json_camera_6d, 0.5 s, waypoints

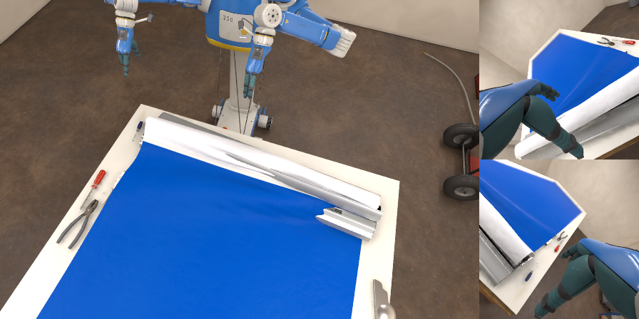R -421 -375 1227, -3 52 85, -23 83 -51, 72, tips 15 -12 123, 16 105 124, 6 44 74. L 42 -267 1097, -4 52 85, 24 -83 51, 96, tips 15 12 123, 23 -106 124, 6 -106 125. Base. Camera 1161, 4 -52 -85
{"right": {"position": [-0.421, -0.375, 1.227], "rotation": [0.971, 0.218, -0.093, -0.235, 0.826, -0.512], "gripper": 0.072, "thumb": [0.015, -0.012, 0.123], "index": [0.016, 0.105, 0.124], "middle": [0.006, 0.044, 0.074]}, "left": {"position": [0.042, -0.267, 1.097], "rotation": [-0.971, -0.219, 0.093, 0.235, -0.826, 0.513], "gripper": 0.096, "thumb": [0.015, 0.012, 0.123], "index": [0.023, -0.106, 0.124], "middle": [0.006, -0.106, 0.125]}, "base": [0.000, 0.000, 0.000]}

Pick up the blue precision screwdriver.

{"right": {"position": [-0.422, -0.374, 1.228], "rotation": [0.971, 0.219, -0.093, -0.235, 0.826, -0.512], "gripper": 0.071, "thumb": [0.015, -0.012, 0.123], "index": [0.016, 0.106, 0.124], "middle": [0.006, 0.044, 0.075]}, "left": {"position": [0.041, -0.267, 1.097], "rotation": [-0.971, -0.219, 0.093, 0.235, -0.826, 0.513], "gripper": 0.096, "thumb": [0.015, 0.012, 0.123], "index": [0.023, -0.106, 0.124], "middle": [0.006, -0.106, 0.125]}, "base": [0.004, -0.145, 0.073]}
